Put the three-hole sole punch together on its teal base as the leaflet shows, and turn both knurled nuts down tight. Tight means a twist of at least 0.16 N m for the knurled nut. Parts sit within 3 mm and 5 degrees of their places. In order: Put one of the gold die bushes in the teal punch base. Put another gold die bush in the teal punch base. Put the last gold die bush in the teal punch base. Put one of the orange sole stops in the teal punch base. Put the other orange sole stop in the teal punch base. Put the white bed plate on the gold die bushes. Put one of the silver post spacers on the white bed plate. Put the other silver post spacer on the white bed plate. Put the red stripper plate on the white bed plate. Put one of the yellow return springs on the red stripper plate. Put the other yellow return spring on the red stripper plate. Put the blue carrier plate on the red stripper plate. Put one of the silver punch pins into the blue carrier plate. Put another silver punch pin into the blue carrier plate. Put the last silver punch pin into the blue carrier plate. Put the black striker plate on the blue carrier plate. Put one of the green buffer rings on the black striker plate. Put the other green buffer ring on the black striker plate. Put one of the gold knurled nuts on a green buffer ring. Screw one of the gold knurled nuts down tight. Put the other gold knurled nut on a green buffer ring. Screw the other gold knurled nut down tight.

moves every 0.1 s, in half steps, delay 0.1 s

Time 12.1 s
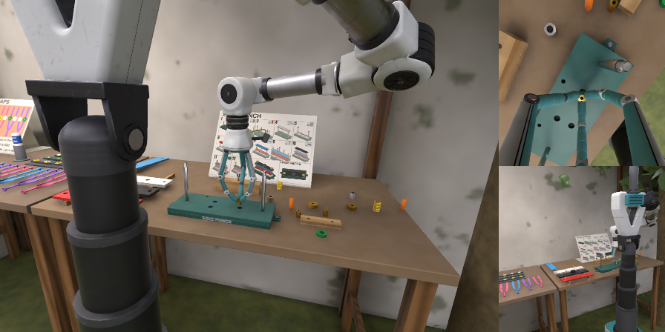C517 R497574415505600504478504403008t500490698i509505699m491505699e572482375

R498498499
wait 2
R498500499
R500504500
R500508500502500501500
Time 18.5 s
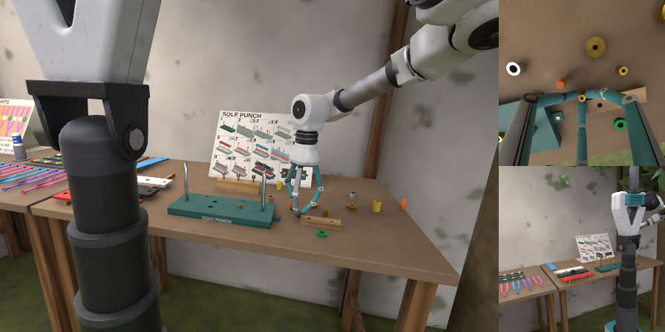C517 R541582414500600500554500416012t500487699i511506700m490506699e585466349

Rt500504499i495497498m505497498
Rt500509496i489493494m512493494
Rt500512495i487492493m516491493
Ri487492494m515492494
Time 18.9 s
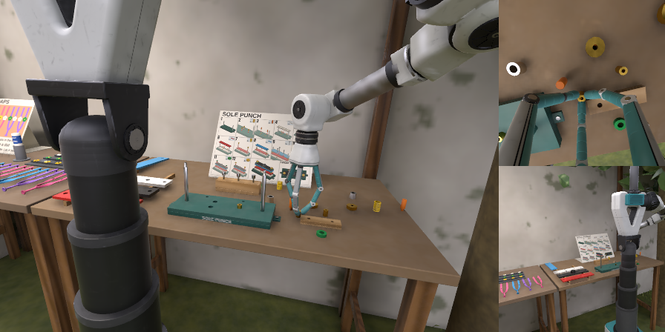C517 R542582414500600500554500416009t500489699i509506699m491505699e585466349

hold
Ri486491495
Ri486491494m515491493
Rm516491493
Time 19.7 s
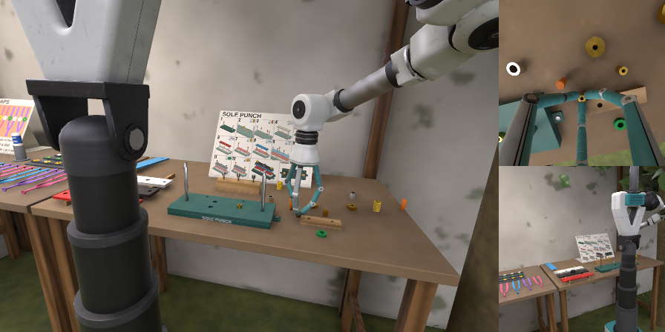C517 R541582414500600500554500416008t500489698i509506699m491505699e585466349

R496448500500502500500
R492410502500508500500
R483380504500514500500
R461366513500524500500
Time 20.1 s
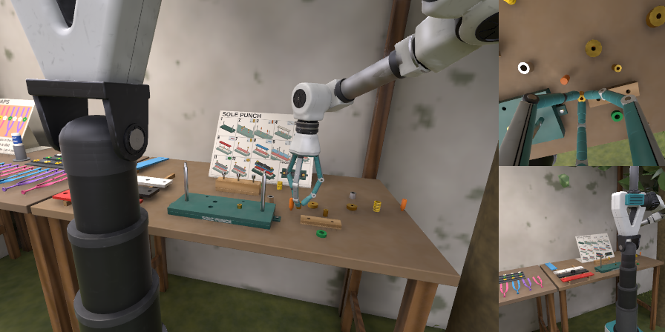C517 R540570414500600501551501414008t500489698i509506699m491505699e586462347

R438372522498534499500e503472525
R405410536498540499500
R378456545498544499500
R357498541498544499500
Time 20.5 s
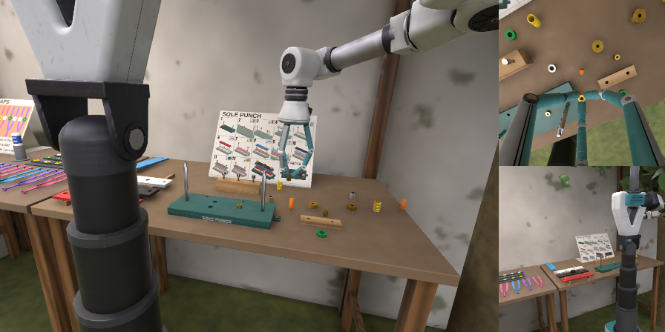C517 R530554418500600500535500406008t500489698i509506699m491505699e586459351

R347522530500546500500
R343534508500546500500
R341538488502546501500e438564600
R346542470502546501500e432570587
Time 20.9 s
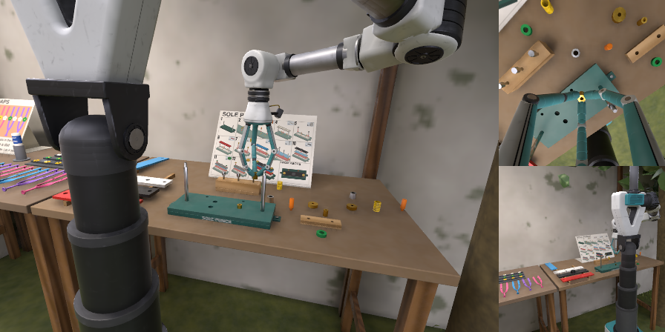C517 R505557423500600500509500400008t500489698i509506699m491505699e578469372

R353546458502544501500e429572573
R376552456500538500500i485490494m517491493
R402558463500530500500
R440558475500520500500
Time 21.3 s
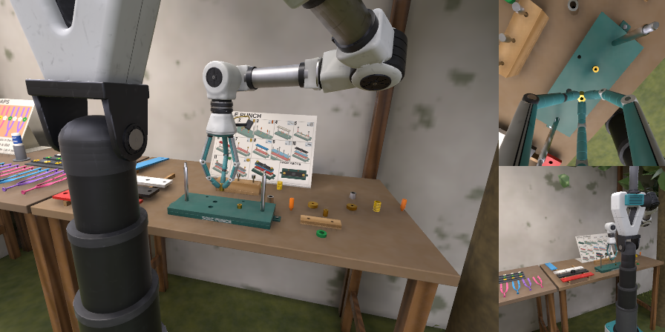C517 R482566417500600500485500401008t500489698i509505699m491505699e566481386

R466552486
R487534494
hold
hold
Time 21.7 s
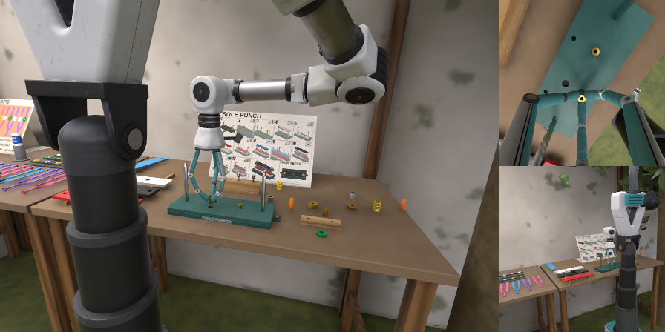C517 R477574415500600500479500402008t500489698i509505699m491505699e560489388

hold
R497498498
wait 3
R498502499
R497506501
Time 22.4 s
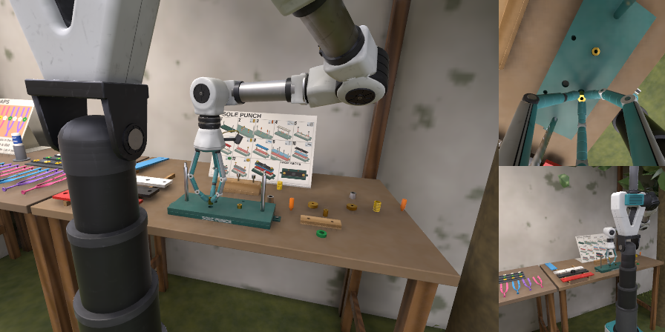C517 R477574415500600500479500402008t500489698i509505699m491505699e560489388

R497510501
R496512500
R497512498
R497512498
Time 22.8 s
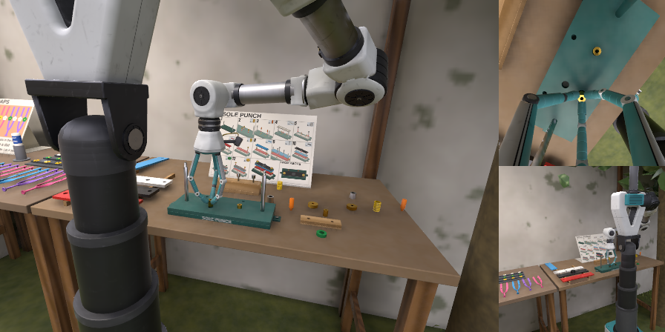C517 R476576415500600500479500402008t500489698i509505699m491505699e560490388

R498512499
R498510499t500508497i488493495m513493495
R498506499t500503499i496498498m504498498
R498502499t500499500i501500500m499500500
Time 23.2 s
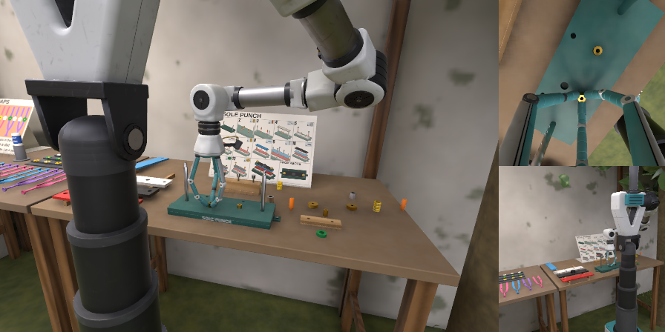C517 R476578415500600500479500402009t500489698i509505699m491505699e559491388

Rt500499500i501501500m499501500
Rt500498500i501501500m499501500
Rt500498500i502501500m498501500
Rt500498500i502501500
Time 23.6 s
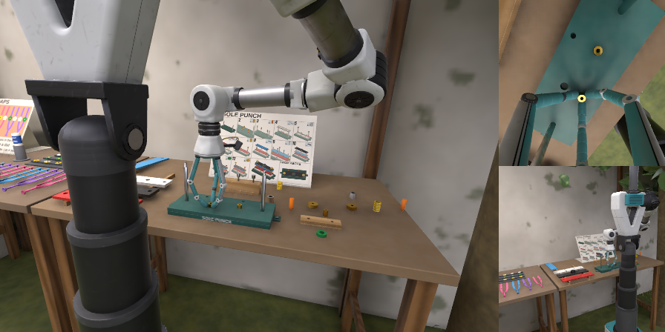C517 R476579415500600500479500402013t500486699i511507699m489507699e559491387

Ri503501500m497501500
Rt500498500m497501500
Ri502501500
Rt500498501
hold
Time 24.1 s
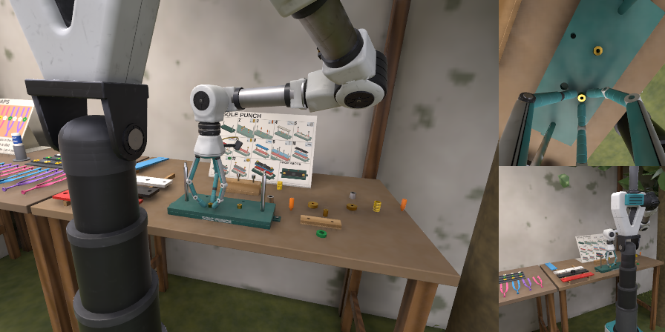C517 R476579415500600500479500402022t500482700i515509699m485508699e559491387

Rm500501500
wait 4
R498500499
hold
hold
R500480500t500499500i501501500m499500500
R507460504
R533444523
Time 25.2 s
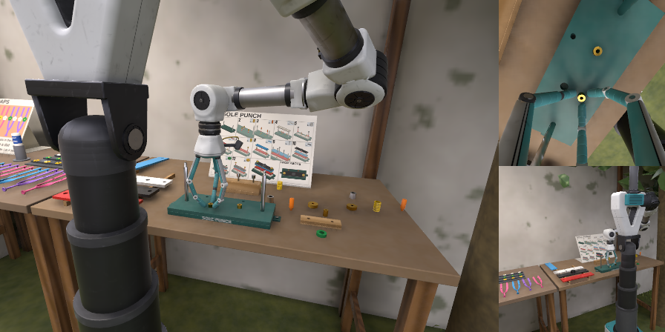C517 R477577415500600500479500402023t500482700i516509699m485509699e559491387

R564444544
R595456563
R615470576
R627484577500502500500
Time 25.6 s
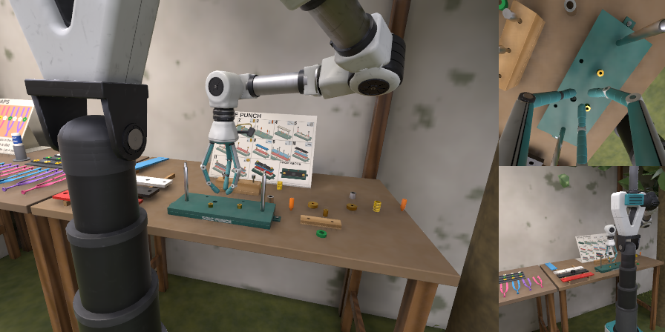C517 R488569423500600500479500402024t500481700i516509699m485509699e565484385

R633490574
R641494558e547452445
R646494539
R650494511
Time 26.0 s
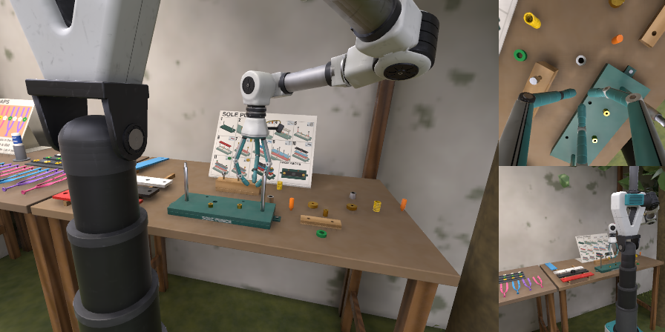C517 R511568434500600500478500402024t500481700i516509699m485509699e573476377

R649494487
R645496460
R641498441
R635502427
